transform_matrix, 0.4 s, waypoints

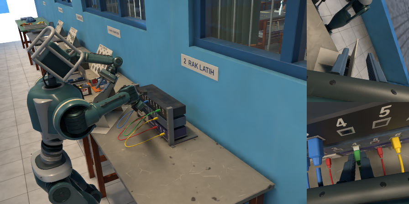R 578 110 917, 58 -5 -81, -8 -100 0, 12. L 363 313 1081, -74 -14 -66, -57 65 50, 39. Base. Camera -214 -1354 1742, 45 79 -41, 85 -52 -7
right matrix: 0.812 -0.084 0.578 0.578 -0.067 -0.996 -0.050 0.110 0.580 0.002 -0.815 0.917; gripper: 0.012
left matrix: -0.352 -0.573 -0.740 0.363 -0.750 0.646 -0.144 0.313 0.561 0.504 -0.657 1.081; gripper: 0.039
base: 0.000 0.000 0.000

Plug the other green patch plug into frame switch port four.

right matrix: 0.807 -0.075 0.586 0.586 -0.065 -0.997 -0.039 0.109 0.587 -0.007 -0.810 0.919; gripper: 0.000
left matrix: -0.352 -0.573 -0.740 0.363 -0.750 0.646 -0.144 0.314 0.561 0.504 -0.657 1.081
